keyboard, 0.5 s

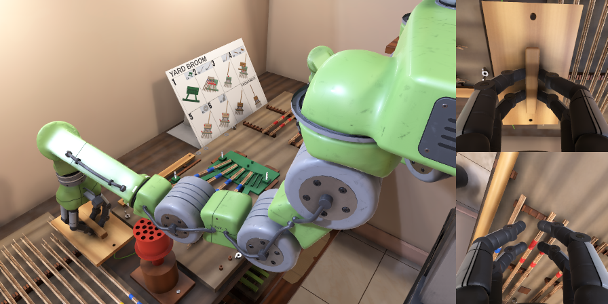R 270 663 994, 0 100 0, -99 0 16, 16, tips 18 -16 147, 18 16 146, -18 16 147, -18 -16 147. L -354 654 583, 0 100 0, -64 0 -77, 12, tips 18 13 147, 18 -14 146, -18 -14 146, -18 13 146. Base. Camera 748, -1 60 80, 100 2 0

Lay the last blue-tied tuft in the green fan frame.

R> d77 f16 w37 e27 L> x11
